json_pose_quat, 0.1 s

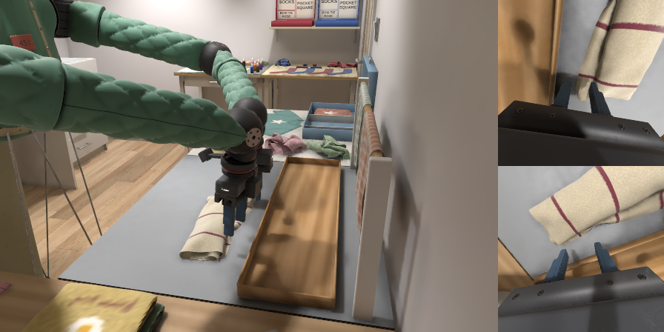R 755 -331 62, -8 5 -100, 28 96 2, 50. L 766 -143 37, 0 0 -100, -99 10 0, 32. Base. Camera 875 -1063 494, -11 92 -38, 99 12 -1
{"right": {"position": [0.755, -0.331, 0.062], "rotation": [0.042, -0.138, -0.989, -0.017], "gripper": 0.050}, "left": {"position": [0.766, -0.143, 0.037], "rotation": [0.001, 0.670, -0.742, 0.002], "gripper": 0.032}, "base": [0.000, 0.000, 0.000]}

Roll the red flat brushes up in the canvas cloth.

{"right": {"position": [0.750, -0.331, 0.053], "rotation": [0.023, -0.113, -0.993, -0.008]}, "left": {"position": [0.766, -0.144, 0.038]}}
